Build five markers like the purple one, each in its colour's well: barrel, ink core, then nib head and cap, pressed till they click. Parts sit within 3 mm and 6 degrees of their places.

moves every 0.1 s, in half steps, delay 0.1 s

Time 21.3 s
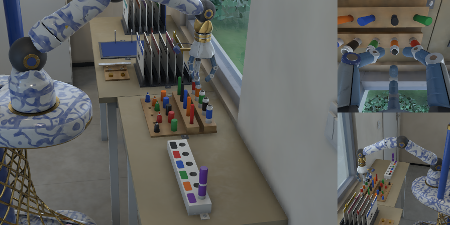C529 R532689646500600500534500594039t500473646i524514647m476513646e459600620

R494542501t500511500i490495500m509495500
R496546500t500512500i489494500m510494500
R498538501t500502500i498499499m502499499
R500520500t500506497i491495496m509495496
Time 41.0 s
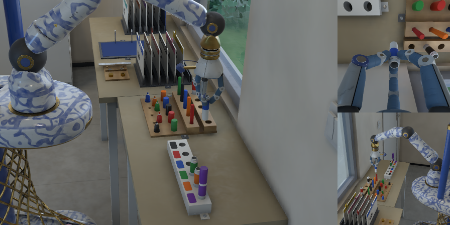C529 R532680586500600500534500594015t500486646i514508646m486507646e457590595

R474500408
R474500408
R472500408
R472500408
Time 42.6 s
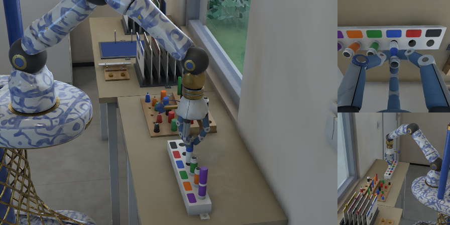C529 R518690542500600499535500594015t500486646i514508647m487508646e454589574

hold
hold
R503504501
R503508501
R501512502
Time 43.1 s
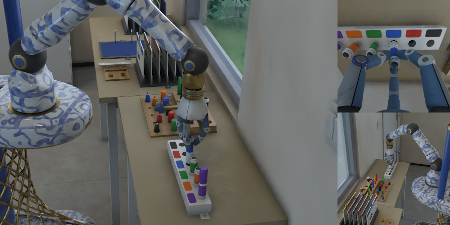C529 R519691542500600499535501594015t500486646i514508647m487508646e454589574

R500516500
R500526500e514512504
R502532499
R502530499
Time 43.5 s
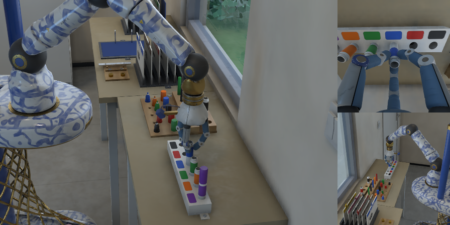C529 R519696543500600500535500594015t500486646i514508647m487508646e457591574

R501522497
R499512498
hold
hold
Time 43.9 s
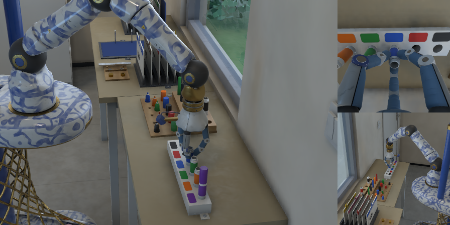C529 R519699542500600499535500594015t500486646i514508647m487508646e458593574

R500500500t500507497i490493495m509496496
R500498500t500499500i499500500m501500500
Ri501500500m499500500
R500496500t500499500i501501500m499501500
R500482500t500499499i501501499m498501499
R500462500t500498499i502501499m498502499
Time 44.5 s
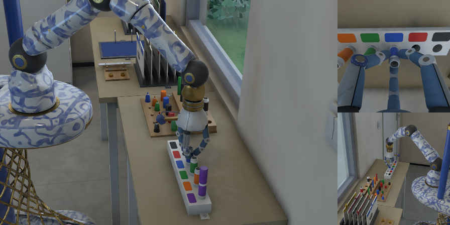C529 R519699542500600499535500594019t500484647i516509647m485509647e457593574

R501438511t500491500i507504499m493504500
R502426526t500490501i508504500m492504501
R503442557
R506464588i503502500
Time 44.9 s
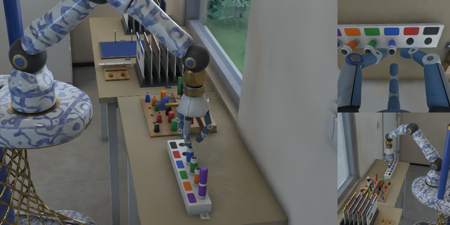C529 R519687545500600499535500594032t500476646i521512646m480512646e453587576

R508482604
R507496607
R507500607
R505502608
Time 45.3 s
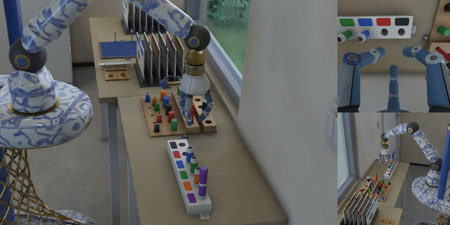C529 R521682569500600499535501594039t500473647i524514646m477514647e450583588

R505502608501498502500e501504549
R507502607e504506550
R510502608
R507502607
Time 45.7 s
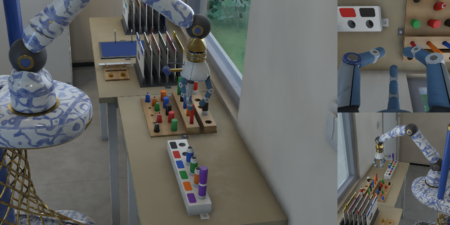C529 R523682590500600499534501594039t500473647i524514646m477514647e450583596

R507500607
R507500607
R507502607
R507502607
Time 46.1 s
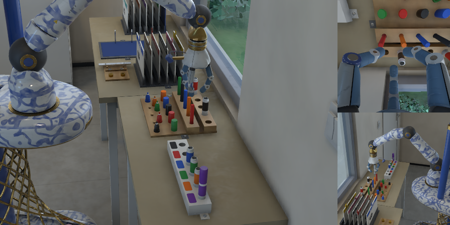C529 R525683614500600499534501594039t500473647i524514646m477514647e452586606

R507500607
R507500607
R509502606
R508504604
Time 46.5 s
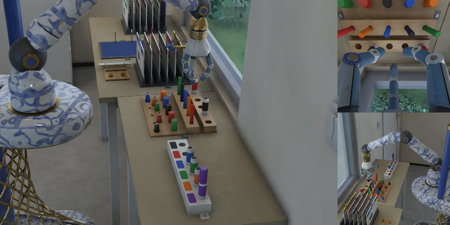C529 R527683642500600499534501594039t500473647i524514646m477514647e455595619

R506516588e510546549
R504528563
R503532535
R501528511
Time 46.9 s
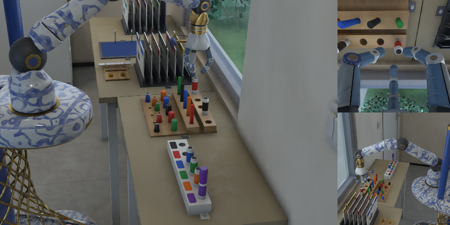C529 R528686658499600499534501594039t500473647i524514646m477514647e457602626

R500516500
R501504497
hold
hold
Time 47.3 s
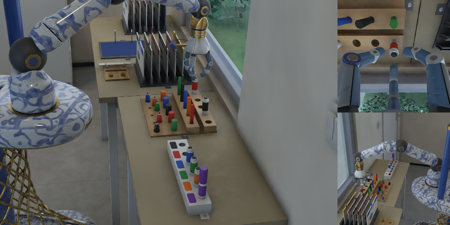C529 R529690659500600500534500594039t500473647i524514646m477514647e458604627

hold
hold
R500518500t500506500i496497500m505497500
R498536501t500512500i491495500m510494500
R498538501t500513500i490494501m511494500
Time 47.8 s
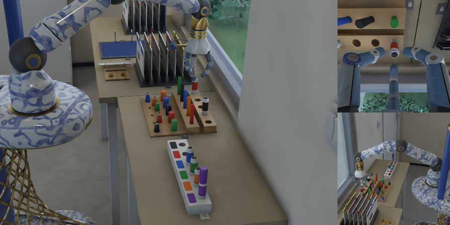C529 R529692659500600500534500594037t500474647i523514646m477513647e458605627

R500530500t500506499i490495500m505497499
R500518500t500504500i495497500m505497500
Rt500504498i496497497m505497497
Rt500511495i490494493m513493493
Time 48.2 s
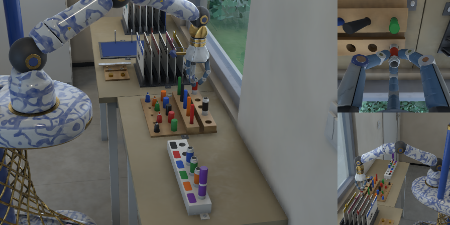C529 R529698659500600500534500594018t500484647i515509648m485509647e459607628

Rt500516492i483490489m519489488
Rt500516492i481489489m519489488
hold
R500496500i482489489
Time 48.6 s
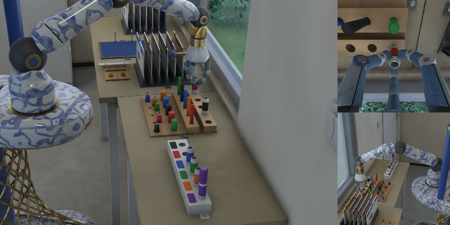C529 R529699659500600500534500594015t500486646i515509646m487508646e459607628

R500484500
R500466500
R498442496
R499426489
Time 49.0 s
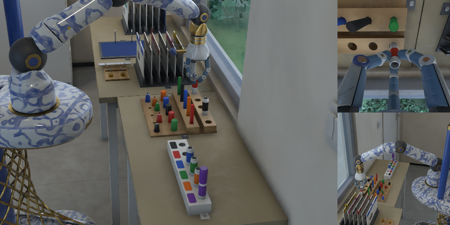C529 R529695660500600500534500594015t500486646i515508646m487508646e458606628

R496420463
R493424436
R491440414
R489458402
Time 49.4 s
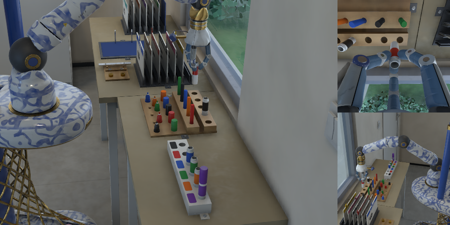C529 R527677649500600500534500594015t500486646i515508646m487508646e453593619

R490472396
R489480393
R489486393
R489490393e482472462
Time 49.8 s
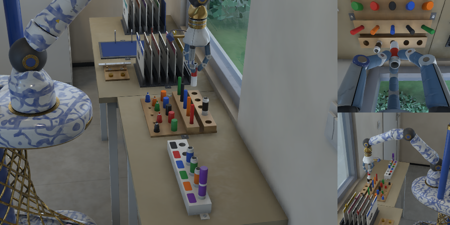C529 R525671629500600500534500594015t500486646i515508646m487508646e449585610

R490494392e484478465
R490496392
R489496390
R488496391
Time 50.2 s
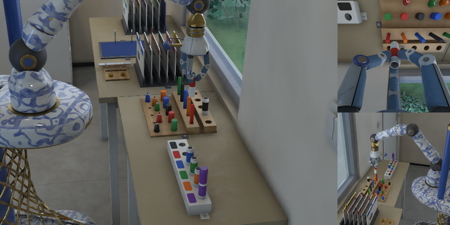C529 R522670605500600500534500594015t500487646i515508646m487508646e446580601

R489502393
R490506392
R490512392
R490520395
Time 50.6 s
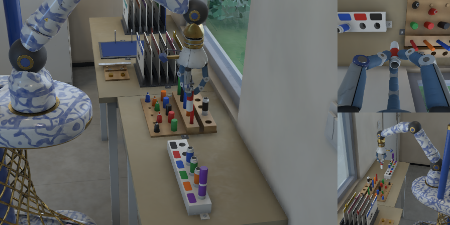C529 R519671578500600500534500594015t500487646i515508646m487508646e445579590

R489536402
R491552414499500498500
R494562442
R497564468
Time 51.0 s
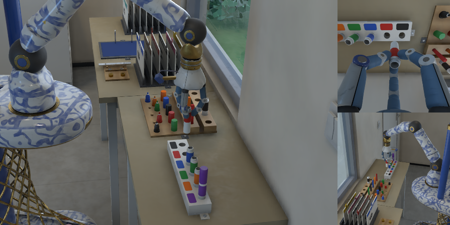C529 R517680557500600500534500594015t500486646i515508646m487508646e449582582

R498552488e521520498
R500534496
R501514502
hold
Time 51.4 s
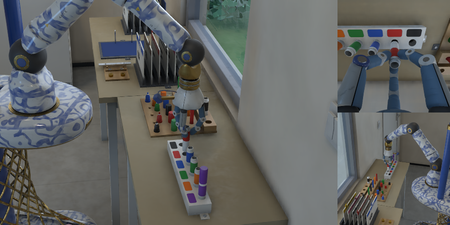C529 R517690554500600500534500594015t500487646i515508646m487508646e452585581

hold
R500500500
hold
R500504500
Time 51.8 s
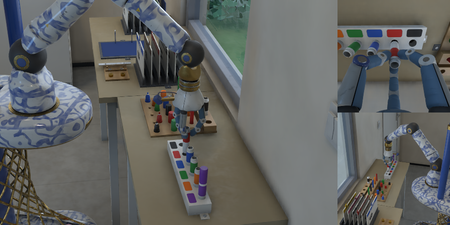C529 R517690555500600500534500594015t500487646i515508646m487508646e452585581

R500508500
R500512500
R500516500
R500524500
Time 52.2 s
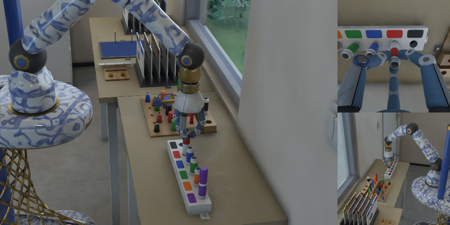C529 R517693555500600500534500594015t500487646i515508646m487508646e453586581

R500532500
R500530500
R500524500
R500512500
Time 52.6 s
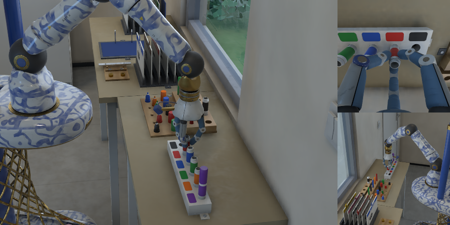C529 R517699555500600500534500594015t500487646i515508646m487508646e455589580

hold
R500502500
hold
Rt500511494i486492492m514491492
R500500500t500504499i495497498m505497498
R500498500t500499500i501500500m499500500
Rt500499500i501500500m499501500
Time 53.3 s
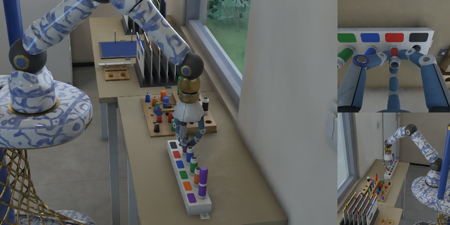C529 R517699555500600500534500594017t500485647i515509647m486508647e455589580

R500496500t500498500i501501500m499501500
R500480500t500498500i502501500m499501500
R500462500t500493499i505503499m495503499
R503442510t500489500i509505500m492505500
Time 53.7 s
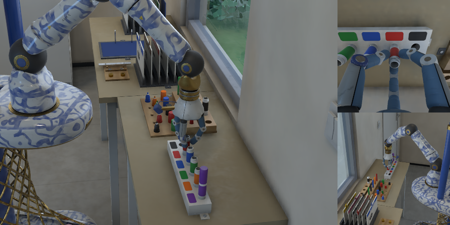C529 R517696555500600500534500594021t500483647i517510647m484509647e455588580

R509428525i506504500
R515436553i503502500
R521452579m498501500
R528472596501500502500
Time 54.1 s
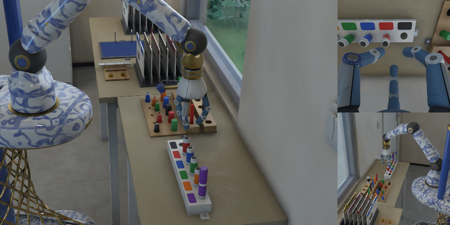C529 R520682566501600499534500594039t500473647i523514646m477514647e450583586

R529486602e511508546
R529498602
R528506600
R528508600
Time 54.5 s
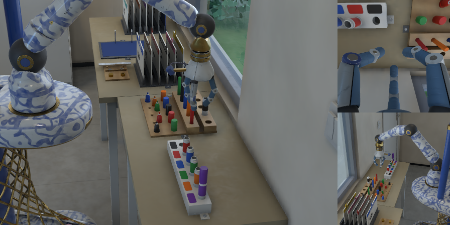C529 R526680586500600500534500594039t500473647i523514646m477514647e452584594

R528508600
R528510600
R527514599
R523522583
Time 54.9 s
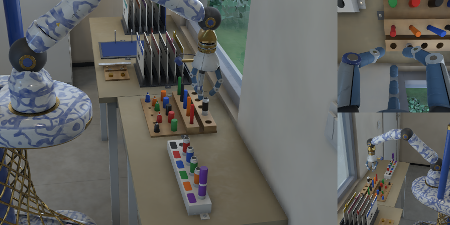C529 R534683611500600500534500594039t500473647i523514646m476514647e457592605

R518530563
R510530536
R504526512
R500516500
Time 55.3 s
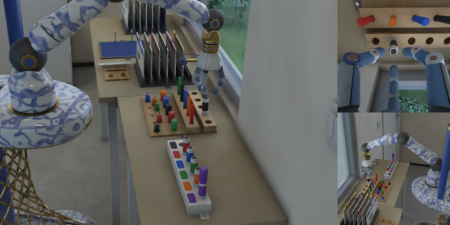C529 R536689620500600500534500594039t500473647i523514646m476514647e460597609

hold
hold
hold
hold
hold
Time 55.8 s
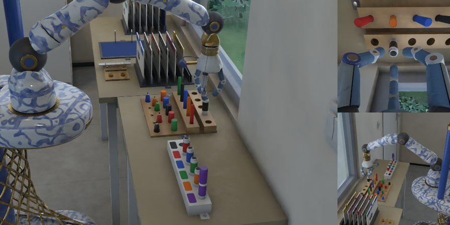C529 R536690620500600500534500594039t500473647i523514646m476514647e461598609

R499518498t500506500i496497501m505497500
R498538496t500512500i491495501m510494500
R499540498t500513500i490494500m510494500
R497532499t500502499i497498499m502498499e507514510
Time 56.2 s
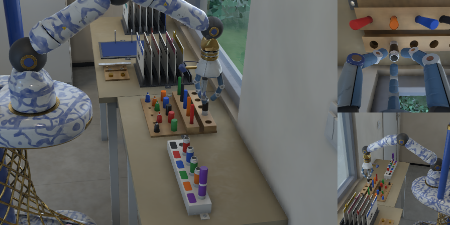C529 R536696619500600500534500594021t500483647i517510647m484510647e462600609

R498518501500502500500t500507497i491494496m509495496
R500506500t500512494i485491492m515491492
Rt500516493i481489489m519489489
hold
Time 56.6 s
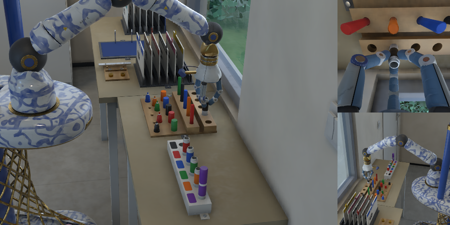C529 R536699619500600500535500594015t500485646i514508646m487508646e463601610

Rm517490490
Ri482489489
R500496500t500511495i486491492m513492493
R500484500t500510496i487492493m511493494
R500468500
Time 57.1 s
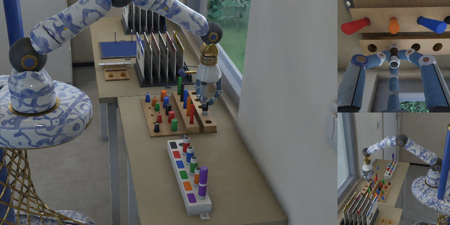C529 R536698619500600500535500594015t500485646i514508646m487508646e462601610

R499446498t500510495
R497426495
R490418476
R482422453t500511494i487491492m513493493
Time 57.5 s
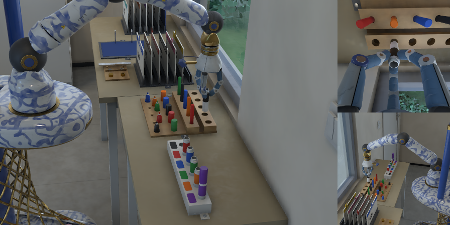C529 R535685618500600500535500594015t500485646i514508646m487507646e458594608

R472442429t500513494i485490491m515492492
R466466414498498501500t500514493i483489490m517491491
R464486406t500515493i482489489m517490490
R463500404
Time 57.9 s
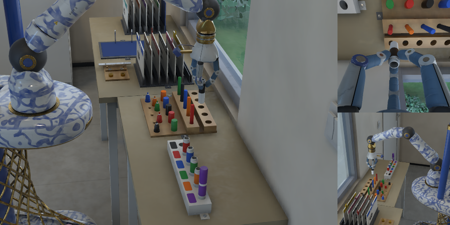C529 R530674605500600500535500594015t500485646i514508646m487508646e452586602

R460508403
R461516405e484482470
R465526408e490490472
R467536416500500500500e498496470
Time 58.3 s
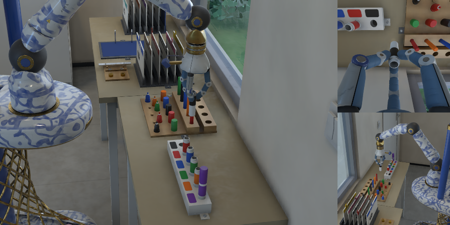C529 R520677581500600500534500594015t500485646i514508646m487508646e447580592

R474546434
R482552457
R491544478
R496530493
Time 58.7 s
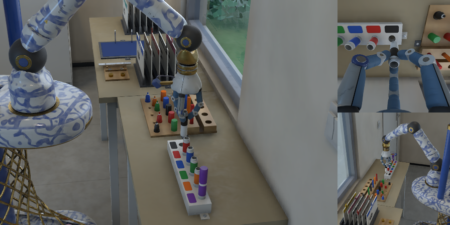C529 R515687568500600500534500594015t500485646i514508646m487508646e449582587

R500514500
hold
R500500500
hold
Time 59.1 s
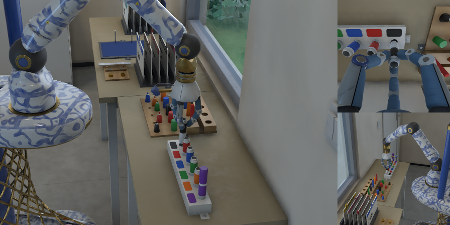C529 R515690568500600500534500594015t500485646i514508646m487508646e449582587

hold
R500502500
R498506501
R497512499
R500516500
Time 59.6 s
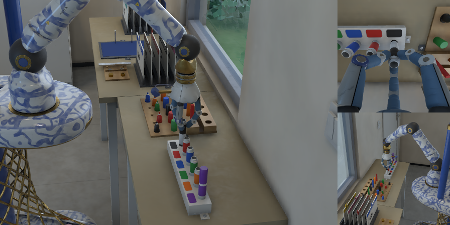C529 R514691568500600500534500594015t500485646i514508646m487508646e450583587

R500526500
R500532500
R501530502
R501524502
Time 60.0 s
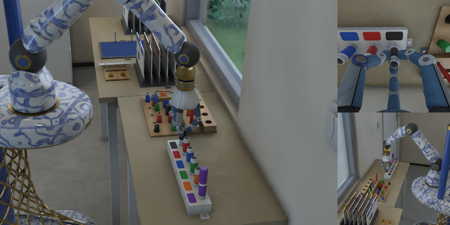C529 R515697568500600500534500594015t500485646i514508646m487508646e452585587

R500512500
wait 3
Rt500508496i491494495m509495495
R500498500t500501500i499500500m501500500
Rt500499500i501500500m499500500
R500496500t500498500i501501500m499500500
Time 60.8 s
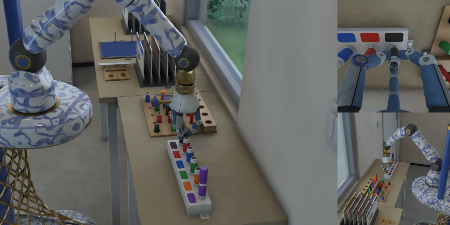C529 R515699568500600500534500594016t500485646i515509646m487508646e453586587

R500482500t500498499i501501499m499501499
R500464500t500498499i502501499m498501499
R501444506t500494500i505502500m495503500
R502430517i504502501
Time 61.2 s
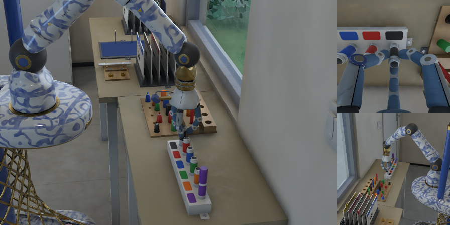C529 R515694568500600500534500594021t500482646i517510646m485509646e450583587

R505432543
R509446568
R511468585
R511486594e499502541
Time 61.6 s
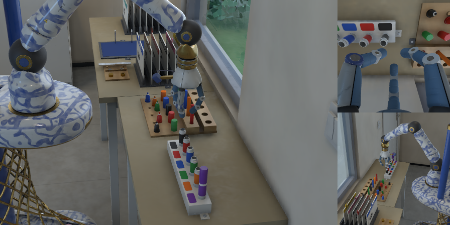C529 R516681577500600500534500594030t500477646i520512647m481512646e446579591

R510496596e503506544
R511504598
R512508595
R510514592
